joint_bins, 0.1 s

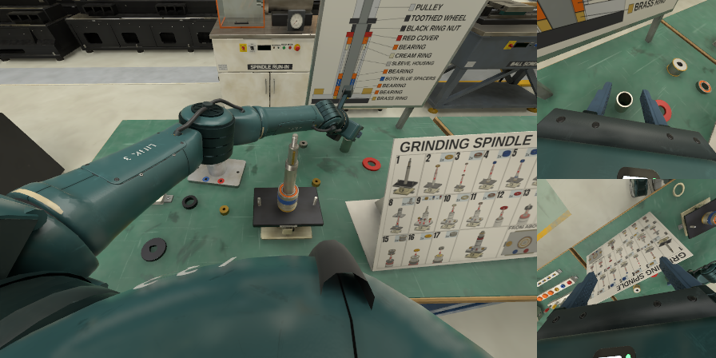R joints -14 135 32 100 -45 93 -150, 386 -306 391, 0 0 -100, 0 100 0, 110. L joints 77 -3 -97 40 -115 24 26, 710 -93 87, 67 -45 -59, -56 -83 0, 51. Torso joints 429. Base. Head 15 50. Camera 104 20 502, 62 17 -77, 26 -97 0

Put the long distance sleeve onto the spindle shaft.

128 128 128 128 128 128 128 255 128 127 128 126 126 129 131 118 128 128 128 128 128 128
